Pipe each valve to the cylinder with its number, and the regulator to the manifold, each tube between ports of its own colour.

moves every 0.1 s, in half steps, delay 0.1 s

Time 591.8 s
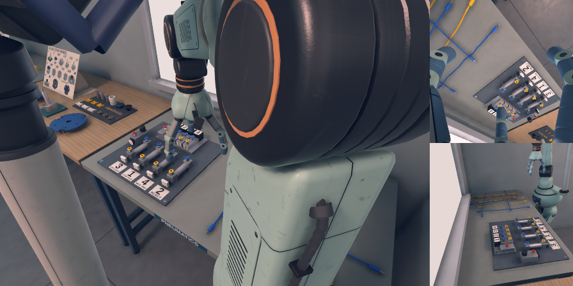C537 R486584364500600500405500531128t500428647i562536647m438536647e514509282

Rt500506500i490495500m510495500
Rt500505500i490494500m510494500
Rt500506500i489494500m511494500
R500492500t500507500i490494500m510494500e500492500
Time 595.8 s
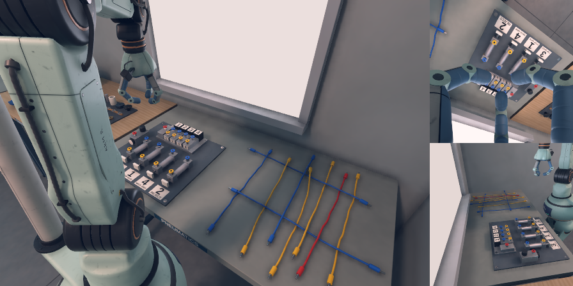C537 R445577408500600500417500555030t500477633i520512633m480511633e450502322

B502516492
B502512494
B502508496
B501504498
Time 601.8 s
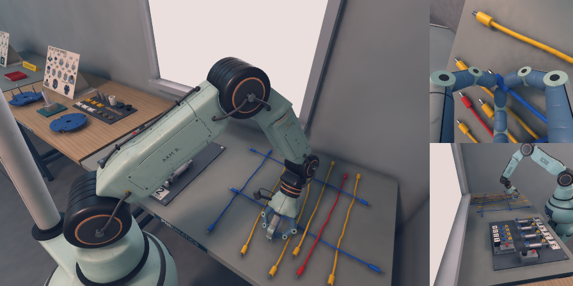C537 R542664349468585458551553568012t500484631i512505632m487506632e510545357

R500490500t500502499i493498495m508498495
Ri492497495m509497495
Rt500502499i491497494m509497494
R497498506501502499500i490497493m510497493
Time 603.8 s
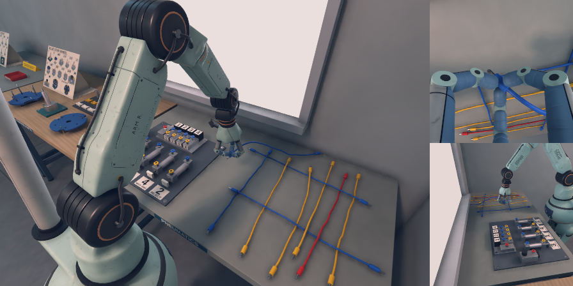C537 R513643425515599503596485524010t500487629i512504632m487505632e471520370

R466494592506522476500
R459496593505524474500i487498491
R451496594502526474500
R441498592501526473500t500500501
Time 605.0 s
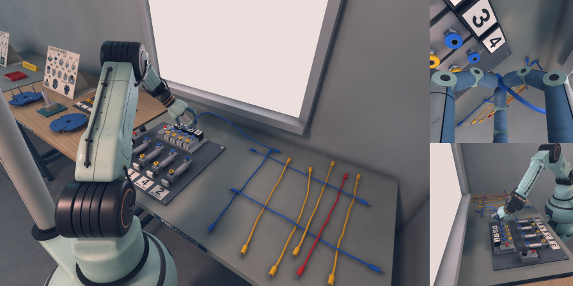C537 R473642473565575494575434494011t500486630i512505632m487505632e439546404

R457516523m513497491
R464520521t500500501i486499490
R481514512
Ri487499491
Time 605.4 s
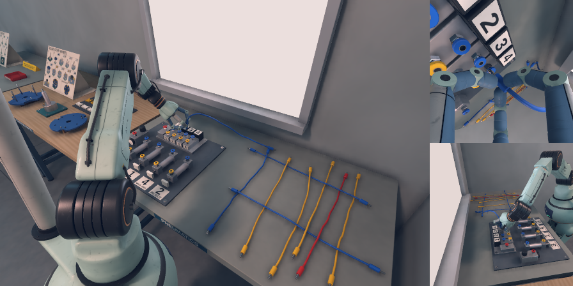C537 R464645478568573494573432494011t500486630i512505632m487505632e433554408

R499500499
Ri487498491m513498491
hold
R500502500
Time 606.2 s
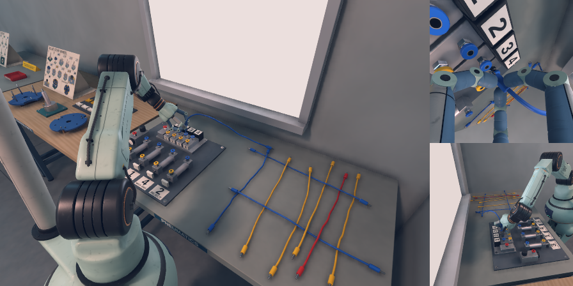C537 R463647478568573494573432494011t500486631i512505632m487506632e432556409

hold
R500504500
R500510500t500502500i485497489m515497489
R503510500t500502499i484497488
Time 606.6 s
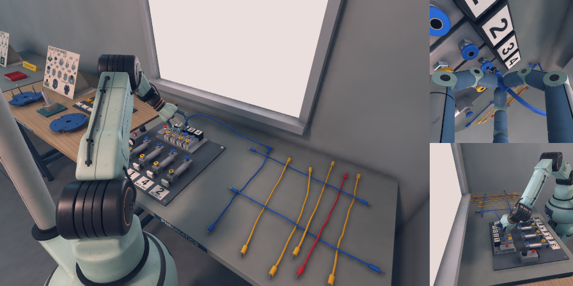C537 R463648478568573494573432494011t500486631i512505632m487506632e432556409

R506508497
R504508496m516496489
R503506497
R501506499t500500501
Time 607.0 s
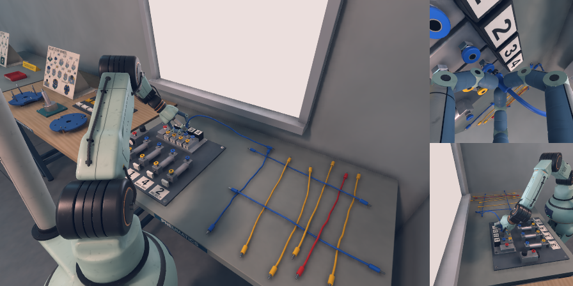C537 R464650477568573494573432494010t500487629i512505632m487505632e432556409

R500506500t500500502m516497489
R499504501500500506500
R497504500502500513500
R497504500501500517500
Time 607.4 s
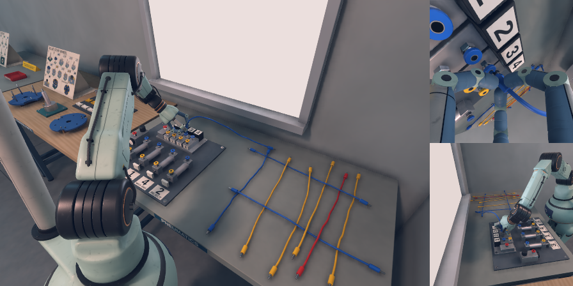C537 R463650478566575494575434493010t500487630i512506632m487506632e433556409

R497502500501500517500
R496502502501500517500
R494502500502500516500t500504496i488494491m512494491
R494506500502500510500
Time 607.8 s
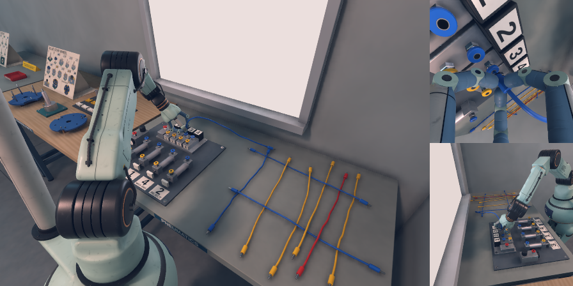C537 R463651477556583495582444493011t500487631i512506632m487506632e435553408

R497508500
R497510500500500503500t500501499
R499508501
hold
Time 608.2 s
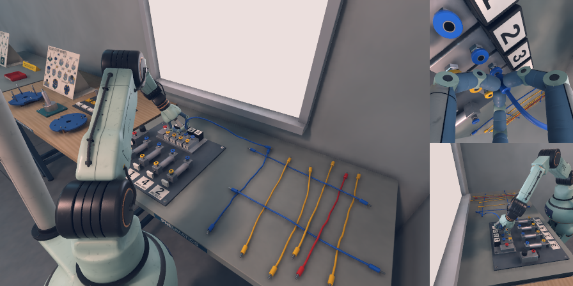C537 R462652477553585495584447492008t500490628i512505631m487504631e436552408

R499506501i487495491
hold
Rt500500501m513496492
hold
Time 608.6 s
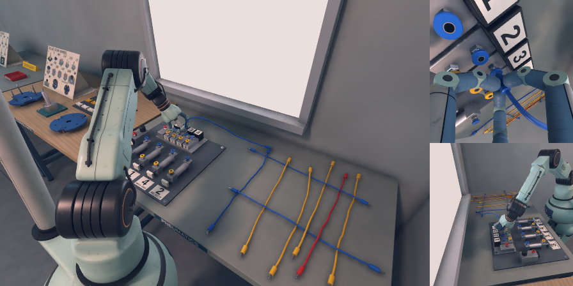C537 R462652478553585495584447492008t500490627i512505631m487504631e436553408

Ri489496493m511497493
Ri495498497m505498497
Rt500500499i501500500m499500500
Rt500497499i502501500m498501500
R500504500i503502500m497502500
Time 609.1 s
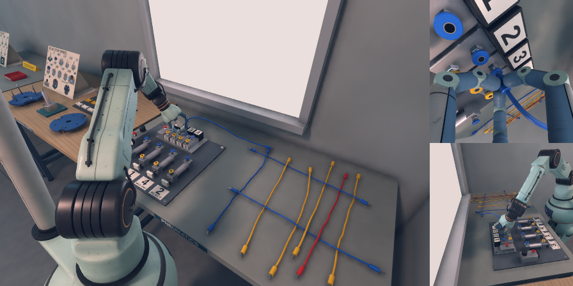C537 R462652478553585495584447492009t500490628i512505631m487504631e436553408

Rt500497500
hold
Rt500497503i502502501m499502501
R500498500t500499505i497501501m503501501
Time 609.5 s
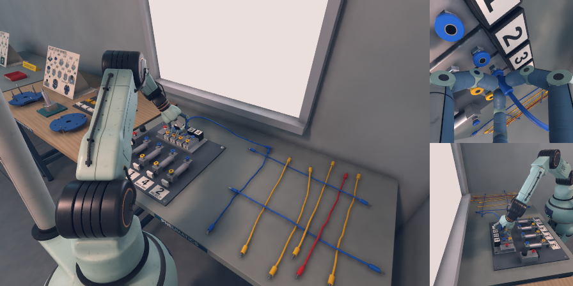C537 R462653478553585495584447493016t500486627i515506631m484506631e436553408

R507480498502500507500t500501504i496500501m504500501
R515460495503500517500t500503503m504499501
R515464495504500523500t500504501i496498500m500501500
R508484500501500523500t500501499i499500499m501500499
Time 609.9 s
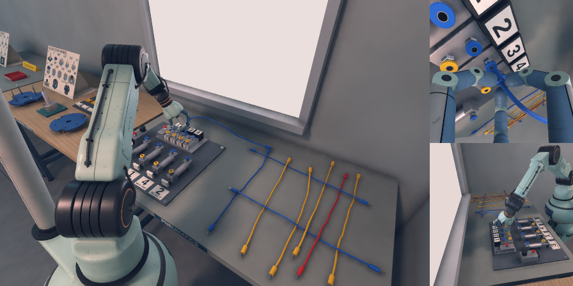C537 R464647477546589497588454492013t500485634i512507632m487507633e439548405

R504498501499500516500t500504496i496498497m504498497
R503502500499500507500t500506496i496498497m506497497
Ri496497498
Rt500501501i501500502m500500502
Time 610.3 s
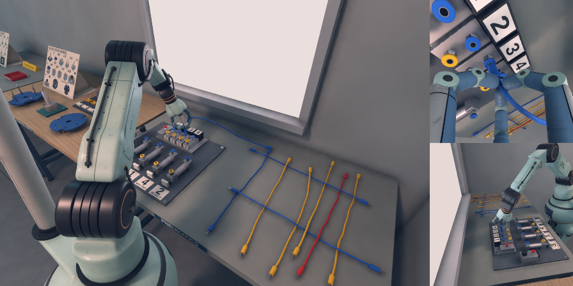C537 R464647477537593497592463492006t500488632i509505630m490505630e442546404

R497502500t500499501i498499502m502499502
R493506502
R493510502i496498501m504498501
R496512502t500501499i499499499m501499499
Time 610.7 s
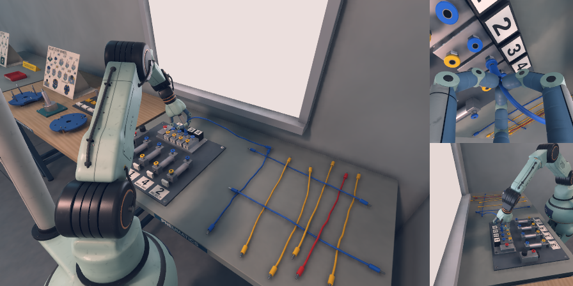C537 R463647477537593497592462492006t500487632i508505632m491505632e442546404

R499518499t500505497i494497496m506497496
R500522500t500508495i490494492m510494492
R500522500t500509495i488493492m512493492
R501524499
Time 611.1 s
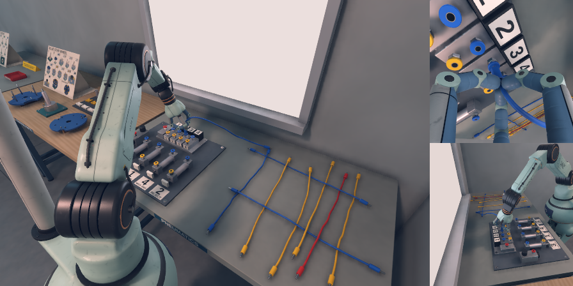C537 R463648477537593497592463492003t500490631i508505630m492505630e442547404

R501522499t500507496i489493493
R501526499
hold
hold
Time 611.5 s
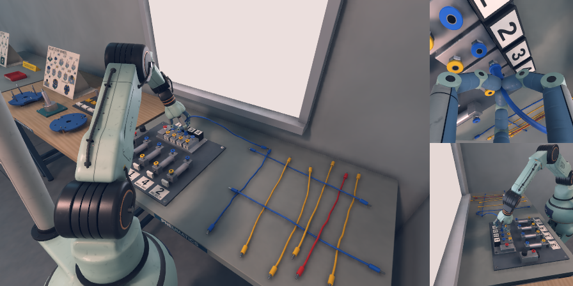C537 R462649478537593497592463492002t500491629i508505629m492505629e442547405

hold
hold
hold
hold
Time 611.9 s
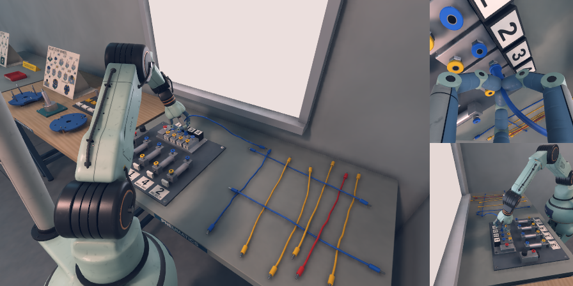C537 R462649478537593497593463492002t500492629i508505629m492505628e442547405

R501510499
R499496499t500502499i493495497m507496497
R483486501503498500500t500494501i502501501m498501501
R469476501506492500500t500488502i511506502m490506502
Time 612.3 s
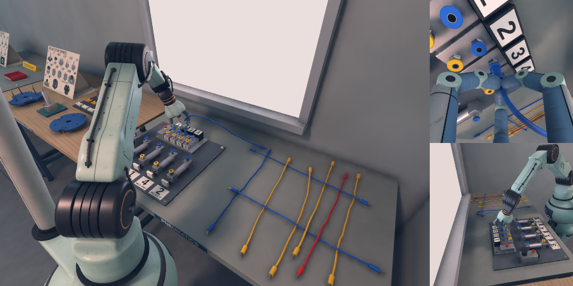C537 R462648478537593497593463492003t500490631i508505630m492504630e442547404

R464466494503486500500t500487502i512506501m488506501
R468462487499482499500i510505501
R481466482493474499500i504502501m495503501
R491470478490468499500m499501501
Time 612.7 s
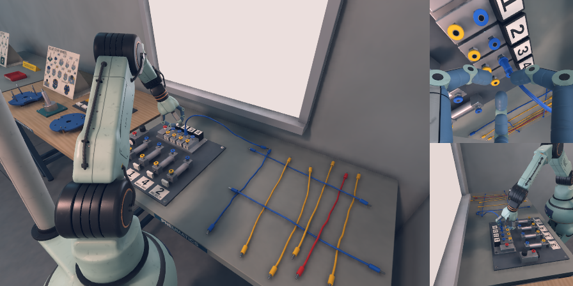C537 R455641476537593502593463503029t500477632i520512632m481511632e439540400

R494470475489466498500
R494468475489464498500
R498468473487462499500
R502470472489464498500
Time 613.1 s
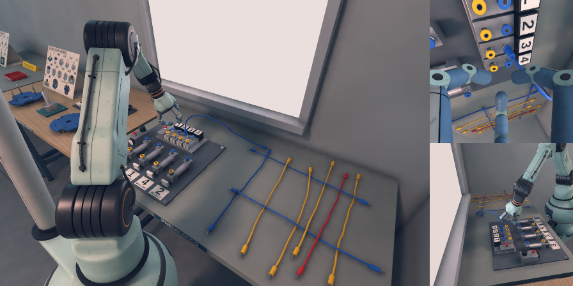C537 R454634470538593505587463531030t500477632i520512633m480512633e438533394

R512470473487466496500
R520472472487466496500
R533476473487466496500
R540480478486466495500
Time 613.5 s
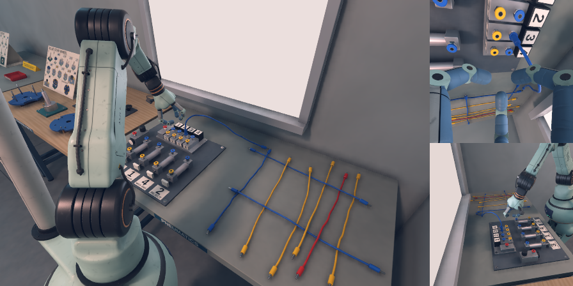C537 R457628464538592507575465556030t500477632i520512633m480511633e440526387

R546486480484466496500
R549490483483464495500
R551494487484466493500
R552496488484466493500
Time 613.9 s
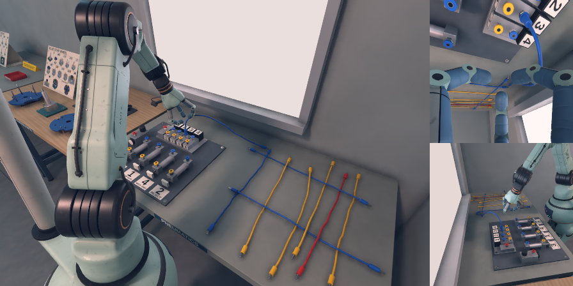C537 R468625460540591507555470578030t500477632i520512633m480511633e443522382

R553498490483466495500
R553498490484468496500
R552502491486468495500
R552504494484466493500
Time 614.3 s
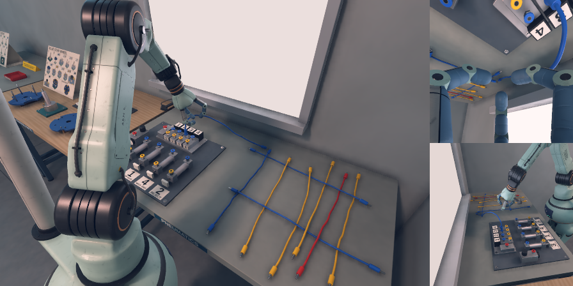C537 R480624458541591507532479592030t500477632i520512633m480512633e448521381

R552508494481466494500
R552510494483468495500
R552510497483466495500
R551512498483466495500
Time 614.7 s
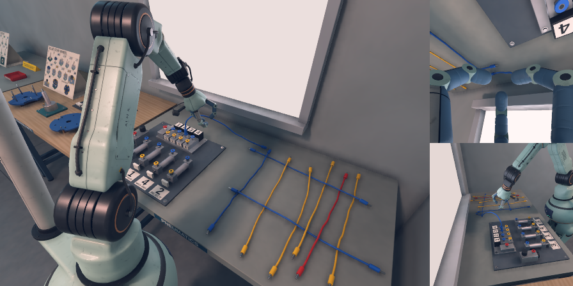C537 R491626457543590506507490599030t500477632i520512633m480512633e452522381

R551516498483466495500
R548518501481468496500
R548518501480468495500
R547520503481468494500
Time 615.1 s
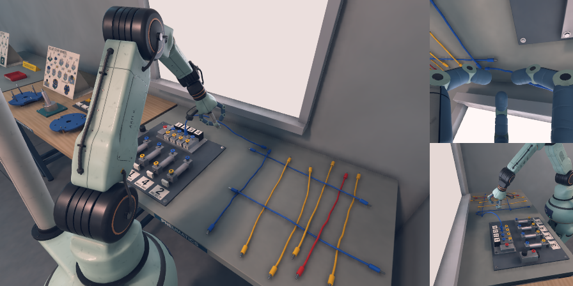C537 R502629457545589504481505598030t500477632i520512633m480512633e457525383

R544522503483466495500
R544524503481466496500
R543524504483468498500
R541526506481468496500
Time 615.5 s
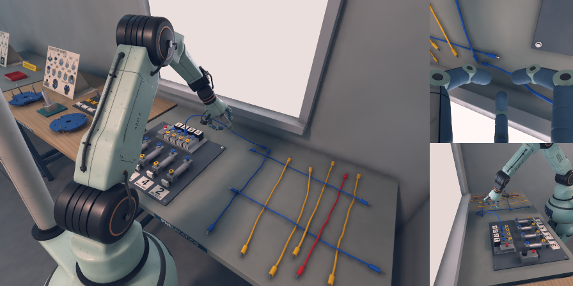C537 R512634458546589504457519589030t500477632i520511633m480512633e461529387

R540526507483466495500
R540528507483468495500
R540528507481468496500
R540530507481466496500
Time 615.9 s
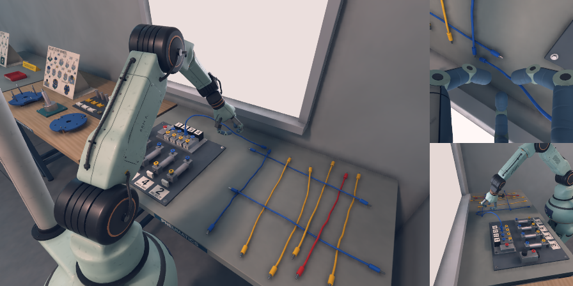C537 R521640459548588503438531572030t500477632i520511633m480512633e466535390

R540528507483466498500
R537528507483468498500
R537530507483466495500
R538528509483466495500
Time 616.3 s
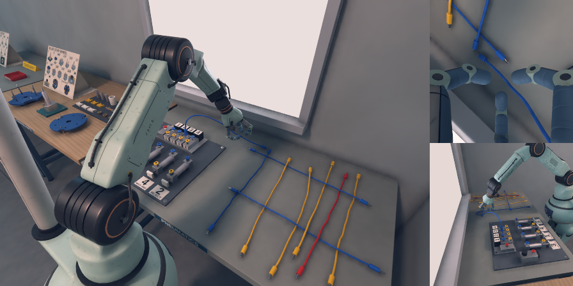C537 R530647461549587504423541549030t500477632i520511633m480511633e471541393

R536526509484470496500
R533526506484472496500
R530524506487472496500
R527520506487474496500
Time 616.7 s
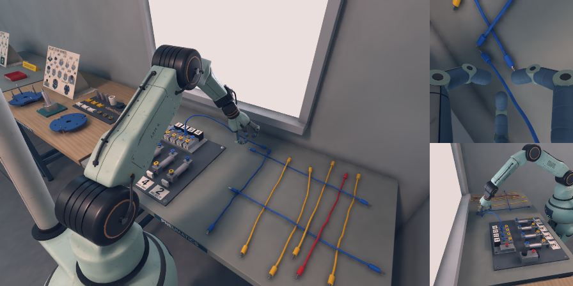C537 R538653463550586504416548524030t500477632i520511633m480511633e475547396

R526520505487478496500
R526518505490480496500
R523518505491480497500
R521516504491482497500
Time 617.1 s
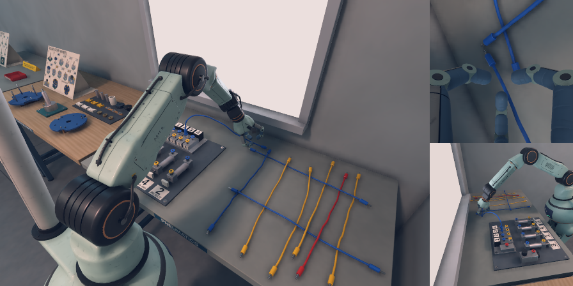C537 R544657464552585505414551505030t500477632i520511633m480511633e478552398

R524520503490482496500
R526520505490484496500
R517512505496490499500
R507504501
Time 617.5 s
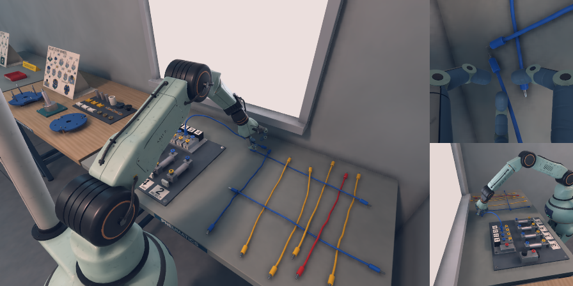C537 R549661465553585506416553490030t500477632i520511633m480512633e481557399

hold
hold
R499498507500512503500
R500498511500524506500
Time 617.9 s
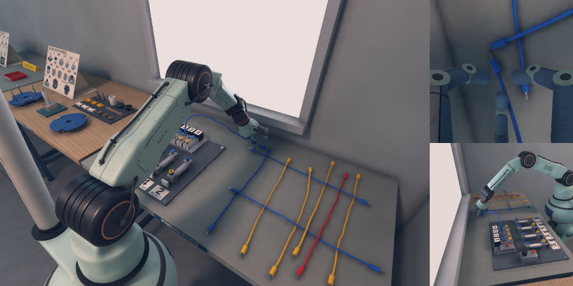C537 R549661465552585506415553491030t500477632i520511633m480512633e482558399

R499500513500528506500
R499498513500530506500
R500498511499530507500
R506502511499526507500
